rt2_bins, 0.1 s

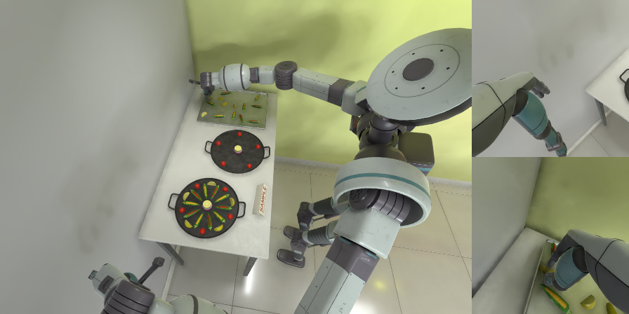R 935 -460 889, 12 1 -99, 13 -99 1, 7, tips 22 39 153, 23 78 155, 8 54 93. L 638 659 1151, 0 0 -100, -100 0 0, 119, tips 21 13 152, 30 -130 154, 6 -130 154. Base. Camera 333 611 1925, 19 -54 -82, -93 -37 3

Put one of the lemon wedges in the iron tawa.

0 128 128 126 128 128 128 248 128 128 128 128 128 128 128 128 128 128 128 128 128 128 128 0 128 128 128 128 128 128 128 128 128 128 128 128
